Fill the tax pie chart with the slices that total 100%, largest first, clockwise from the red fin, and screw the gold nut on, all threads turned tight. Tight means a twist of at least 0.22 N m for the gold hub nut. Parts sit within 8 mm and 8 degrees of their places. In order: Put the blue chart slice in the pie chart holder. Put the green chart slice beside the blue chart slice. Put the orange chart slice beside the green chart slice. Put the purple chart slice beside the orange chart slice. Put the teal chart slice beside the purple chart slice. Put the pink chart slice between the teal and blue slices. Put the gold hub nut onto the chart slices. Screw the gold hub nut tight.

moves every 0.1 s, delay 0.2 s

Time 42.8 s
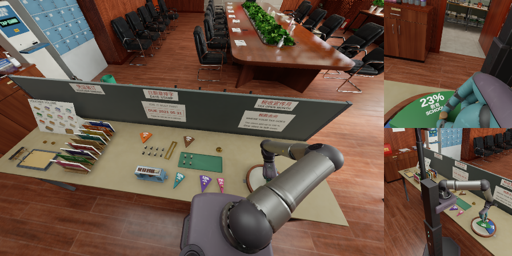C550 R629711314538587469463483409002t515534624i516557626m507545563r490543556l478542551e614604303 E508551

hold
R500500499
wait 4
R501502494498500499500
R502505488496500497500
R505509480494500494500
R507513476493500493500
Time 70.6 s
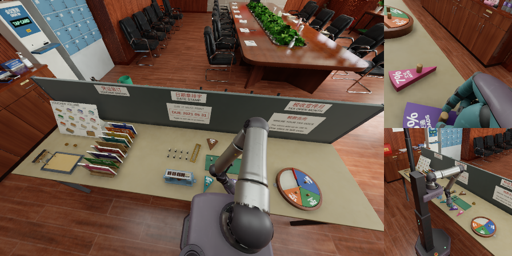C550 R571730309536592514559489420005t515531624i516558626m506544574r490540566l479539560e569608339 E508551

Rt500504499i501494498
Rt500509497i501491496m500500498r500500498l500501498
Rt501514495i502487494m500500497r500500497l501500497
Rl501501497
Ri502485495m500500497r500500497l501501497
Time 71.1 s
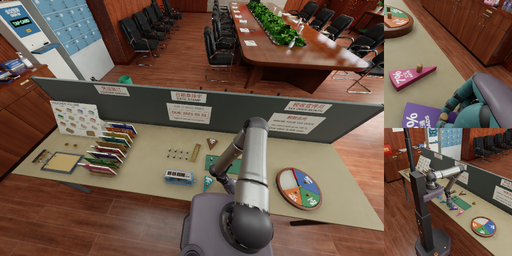C550 R571730309536592514559489420002t515533624i516555626m506544572r490540564l479539558e569608339 E508551

Rm500500497r500500497
Rm500500497l500500498
Rm501500497r500500497l500500498
hold
R500496499m500500497r500501497l500501498
R500490499
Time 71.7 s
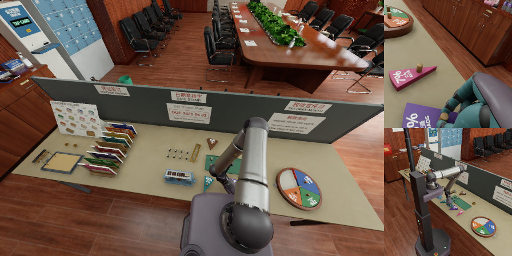C550 R571730309536592514559489420002t515532624i516555626m507544567r490540559l479540553e569608339 E508551

R500479499m500500497l500501498
R501467499m500501498r499501499
R501462499
R501465499
R500475499m500500499r500501499
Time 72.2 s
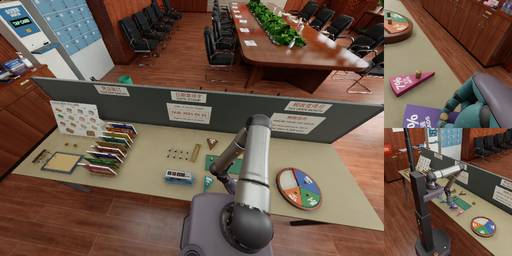C550 R571721309535592514559489420002t515532624i516555626m506545563r490542557l478541551e570599338 E508551

hold
hold
hold
hold
hold
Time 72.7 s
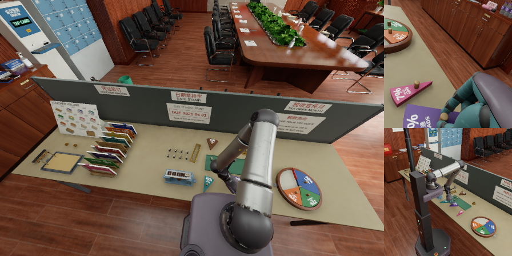C550 R571715309536592514559489420002t515532624i516555626m506545563r490543556l478541551e570593336 E508551

B498495500
B494487500
B489477499
B485468499
B481460499
B478453499
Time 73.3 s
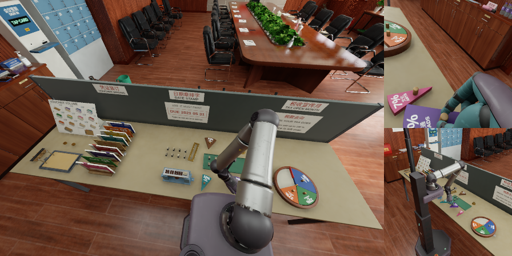C550 R572715309536592513559489420002t515532624i516555626m506545563r490543556l478541551e571593336 E508551

B476447498
B474442498
B472439498
B471437498
B470437498
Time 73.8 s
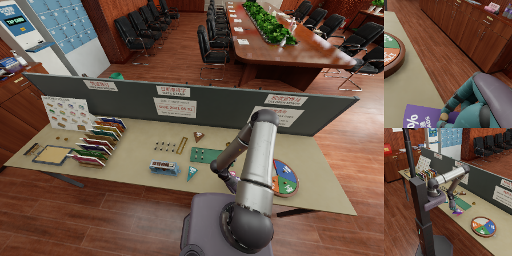C550 R571715309536592514559489420002t515532624i516555626m506545563r490543556l478541551e570593336 E508551

B471438498
B472441499
B475445499
B477450499
B480456498
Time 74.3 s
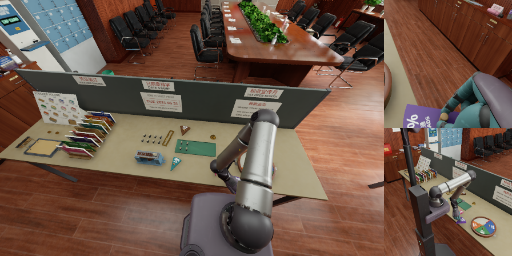C550 R571715310535593514559489420002t515532624i516555626m506545563r490543556l478541551e570593337 E508551

Rt503514496i503487495 B483464499
B487473499
B492482500
B496491500
hold
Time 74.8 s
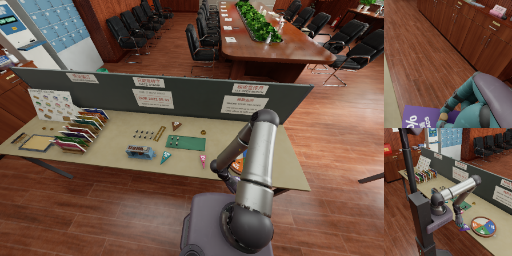C550 R571715310535593514559489420002t515532624i518554626m506545563r490543556l478541551e569594337 E508551

hold
hold
hold
hold
hold
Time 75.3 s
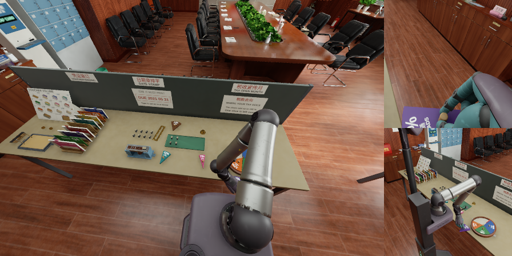C550 R571715309536592514559489420002t515532624i518554626m506545563r490543556l478541551e570593336 E508551

hold
R501497502500497500500
R502495507500493500500
R504491514501487500500
R506488522501481500500t504514496i500487495
R508485530501474500500
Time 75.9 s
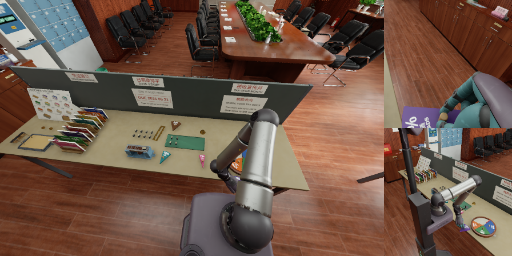C550 R571714311535592515563489423002t515532624i518554626m506545563r490543556l478541551e569592336 E508551

R510484537501468500500
R510485540501464500500
R511487542502463500500
R511489543502462500500
R512491544502462500500
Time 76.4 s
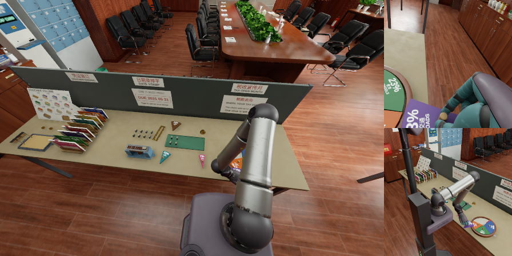C550 R575709325526592529588490453003t518532624i516554626m506545563r490543556l478541551e564583335 E508551

R512494544502462500500t500514496e505487493
R512497545502462500500e512490492
R513500545501462501500
R513502545501462501500
R513504545501462501500
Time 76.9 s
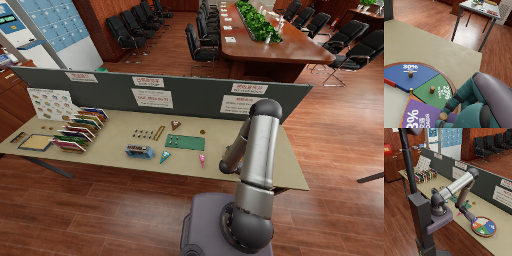C550 R578706344506592539599491505003t517532624i516554626m506545563r490543556l478541551e565578332 E508551

R513507543501463501500
R512509539501467501500
R511510534501472501500
R508508525501479501500
R506506517501485500500
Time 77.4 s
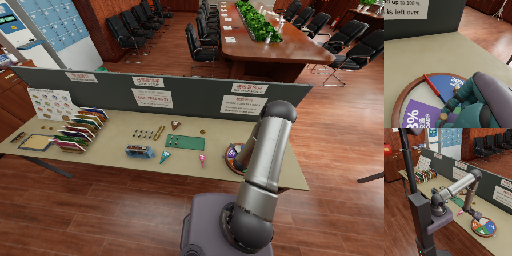C550 R582709362485591538584492553003t517532624i516554626m506545563r490543556l478541551e575578328 E508551

R503503509501491500500
hold
R501500501
Rt499514496
hold
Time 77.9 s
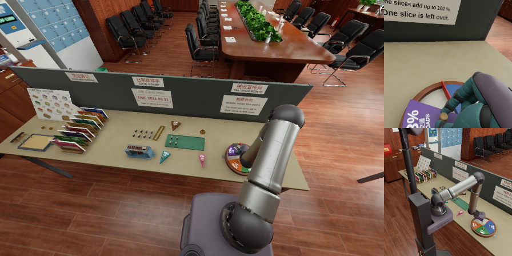C550 R584711368478591535574492567003t517532624i516554626m506545563r490543556l478541551e579580327 E508551

hold
hold
hold
R499499499
hold
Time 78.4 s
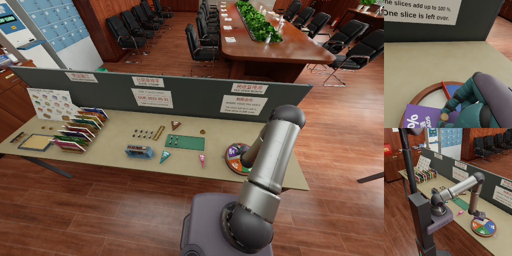C550 R584711368478591535574492567003t514532624i516554626m506545563r490543556l478541551e580580327 E508551

Rt503514496
hold
hold
R501505499499501503500
R502512499499502507500
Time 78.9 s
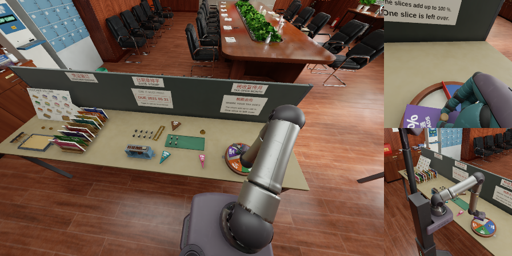C550 R583711368478591535574492567003t515532624i516554626m506545563r490543556l478541551e579580327 E508551

R504522499499504511500
R505527499500505513500
R504527499500504511500
R503522499
R503515498500501503500
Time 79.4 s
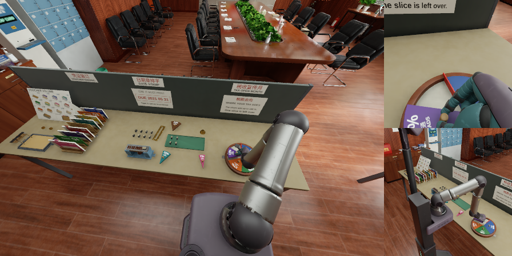C550 R584719369468588536577502564003t515532624i516554626m506545563r490543556l478541551e588587325 E508551

R503509497
R502506497500500498500
R501504497499500496500
R498505498498500493500
R496505499498500492500
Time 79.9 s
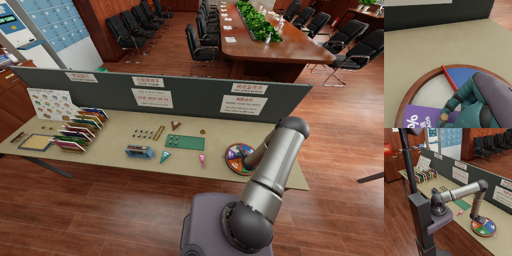C550 R585724368467588536578503563003t515532624i516554626m506545563r490543556l478541551e589592326 E508551

R495505500498500492500
R496503500499500494500t503515495
hold
R499500499
hold
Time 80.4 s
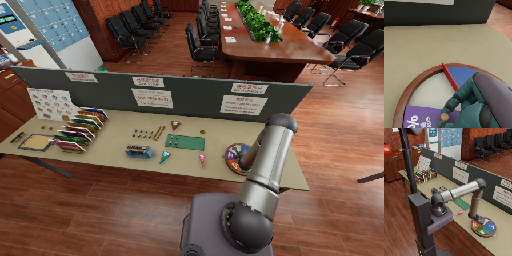C550 R585726368476591534578497563002t515532624i516555626m506545563r490543556l478541551e583593330 E508551

hold
Rt502511497i501490496
Rt501504499i501497499
R500498499t500499500i500501500
R500497499t500497500i500503500
Rt500495500i499504500
Rt501483500i499520499m500499505r500500503l500500503
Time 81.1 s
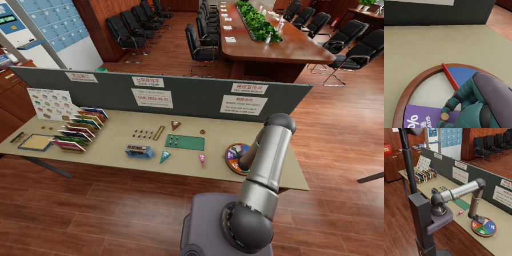C550 R584726368476591534578497563005t514531624i516557626m506545563r490543556l478541551e582593330 E508551

Rt501488500i499517499m500499504r500499504l500499503
Rt500494500m500499508r500498507l501498506
Rt500501500i500503500m500500506r500499504
Rm500500506r500501503l500500503
R500497499r500500502l500500502
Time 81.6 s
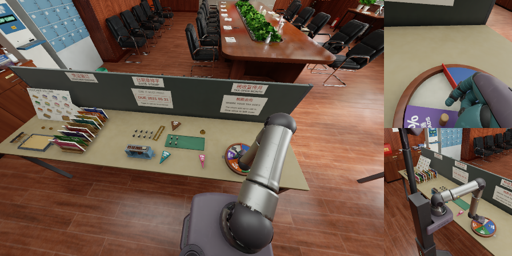C550 R584725368476591534578497563026t515518624i515574625m506543569r490541562l479540556e582593330 E508551

R500492499i500499500r500500502l500500502
R497485499m500500501
R492476499r500499501
R481471499500501499500r500499501
R468470498
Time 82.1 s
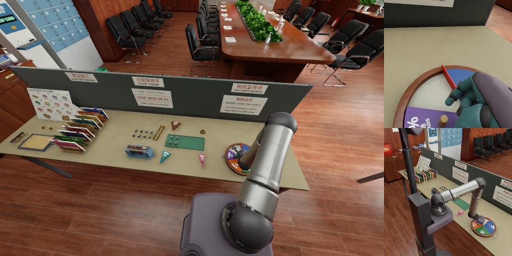C550 R584722368476591534578497563024t515519625i515574625m506543574r490541565l478539559e581589330 E508551

R453474497500502499500r500500501
R440479496500502499500
R432484495500503499500
R429487495500503498500
R428490495
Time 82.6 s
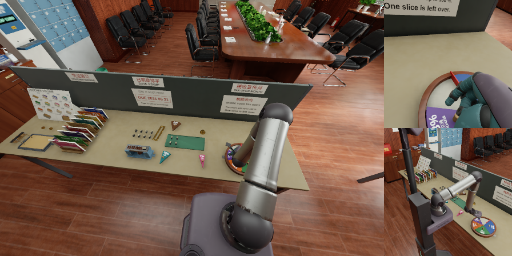C550 R568712367478591534579496561024t515519625i515574625m506543574r490540566l478540559e566580333 E508551

R428492495500502499500
R428494495500503499500
R428495495500503499500
R428496495500503499500
R428498495500503499500
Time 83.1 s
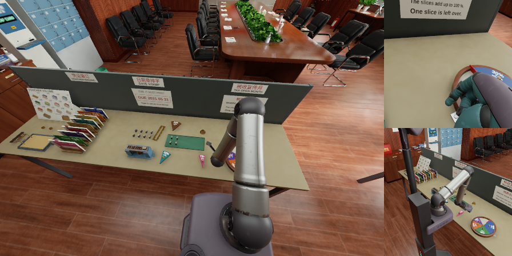C550 R539708366481592535581494558024t515519625i515574625m506543574r490540566l478540559e543578336 E508551

R428499494500503499500
R428500494500503498500
R428502494
R427503495500502499500e457519497
R428505495500503499500
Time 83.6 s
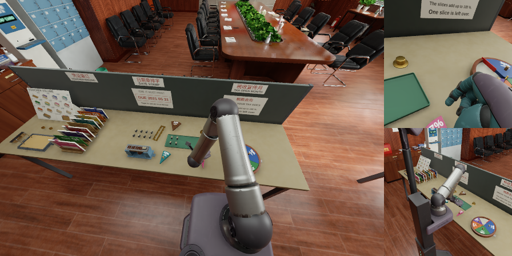C550 R509708364485592536584493554024t515519625i515574625m506543574r490540566l478540559e522582335 E508551

R428505495501503499500
R429507495500503499500
R429508495500503499500
R429510495500503499500
R429512495
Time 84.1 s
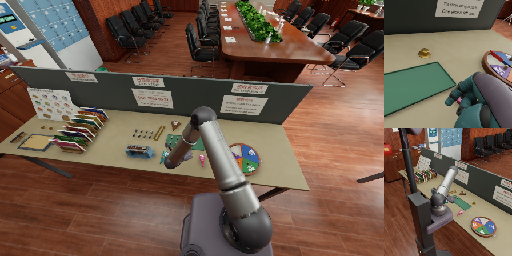C550 R480710363488592537586491551024t515519625i515574625m506543574r490540566l478540559e505592333 E508551

R432513495501502499500
R436514495501502499500
R447513496
R461511497500502500500
R476507498500501500500
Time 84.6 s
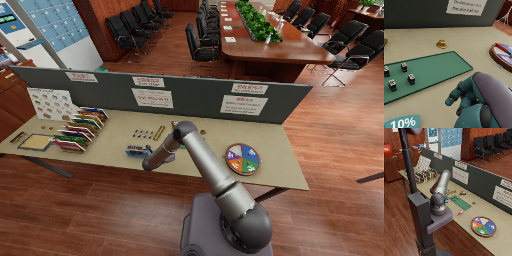C550 R452716361491592537587489548024t515519625i515574625m506543574r490540566l478540559e489607326 E508551

hold
hold
R499500498
hold
hold
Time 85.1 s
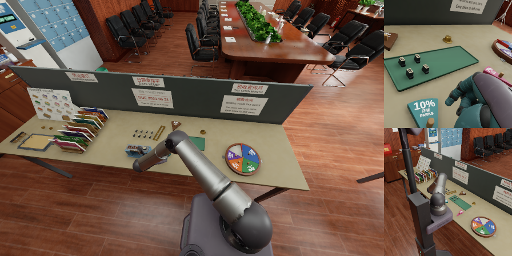C550 R443718361492592537588489547024t515519625i515574625m506543574r490540566l478540559e485611323 E508551

R501506502t500505500i500495500
R501514505
R500523509t500505500i500495500
R500527510t500505500i500495500
R500525509t500505500i500495500
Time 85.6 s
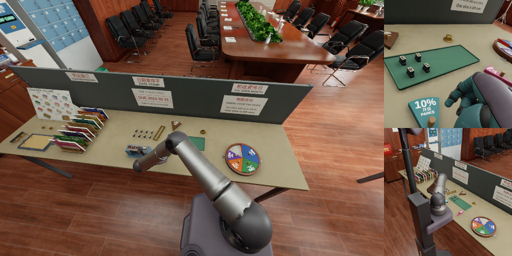C550 R443721362492592537588489547018t515524625i515570625m507543574r490540566l478540559e484615323 E508551

R500519507t500505500i500495500
R500510504t500505500i500495500
Rt499504500i500495500
Rt499505500i500494500
Rt500505500i501494500
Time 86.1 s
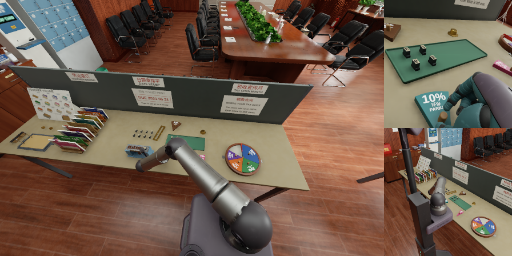C550 R443730365492592537588489547007t515531625i515563626m507543574r490540566l478540559e484622322 E508551

Rt500505500i501494500
Rt501503499i501496499
R501500499t501508497i501492497m500500498r500500498l500500499
Rt501513495i502487495m500500497r500500497l501500497
Rt501514495i502487495m500500497
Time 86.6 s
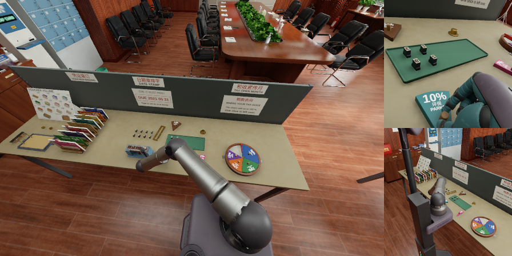C550 R443730366492592537588489547002t515534625i516558626m507543574r490540566l478540559e484623322 E508551

Ri502487495m500500497r500500497l501501497
Rm500500497r500500497
Rm500500497r500500497l500500498
Rm500500497r500500497l500500498
hold
Rm500500497r500501497l500501498
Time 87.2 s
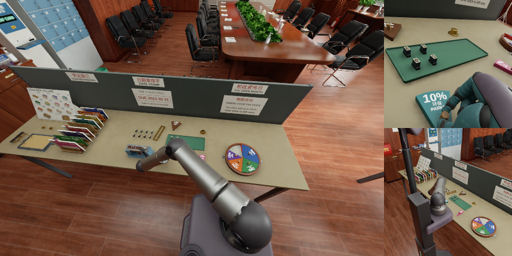C550 R443730365492592537588489547001t515535624i516557625m507544567r490540560l479540554e484623322 E508551

hold
R501498499m500500497l500501498
Rm500501498r499501499
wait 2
R501494499m500500499r500501499
R502489499
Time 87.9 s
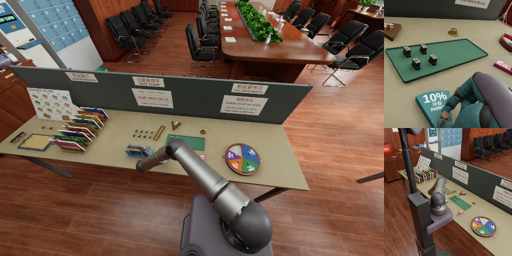C550 R443730365492592537588489547001t515535624i516557625m507545564r490542557l478542551e484622322 E508551

R504479499
R508471500500499500500
R518465501500496500500
R531466501500494500500
R548471503501491500500
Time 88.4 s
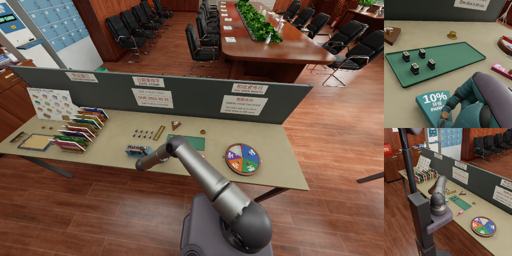C550 R444723366492592537587489547001t515535624i516557625m507545563r490542556l478542551e486614325 E508551

R559476504501488500500
R567481504501486500500
R570484504500486500500
R571487504500486499500
R572488504500486499500
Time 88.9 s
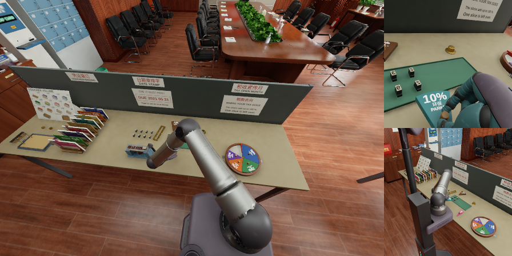C550 R464713367486592537579488560001t515535624i516557625m507545563r490542556l478542551e501595332 E508551

R572489504501486499500
R572490504501486500500
R572491504501486500500
R572492504501485500500
R571493504501485500500e557486505
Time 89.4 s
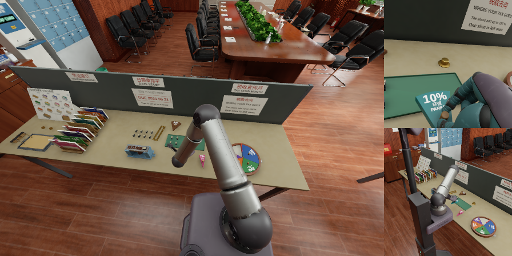C550 R493708370479592534565487575001t515535624i516557625m507545563r490542556l478542551e518583335 E508551

R571494504500485500500
R571495504500485500500
R572497504501485500500
R572498504501485500500
R572499504501485501500
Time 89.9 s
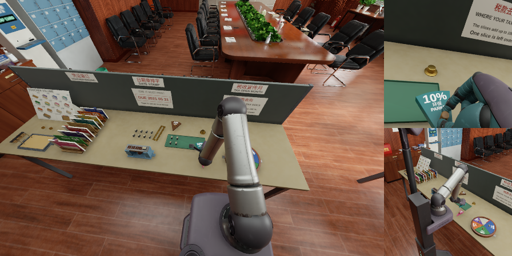C550 R521706372473592529548487586001t515535624i516557625m507545563r490542556l478542551e543577336 E508551

R571499504501485501500
R571500504501485501500
R571502504501485500500
R572504504501485500500e562507476
R572505504501485500500e556511476
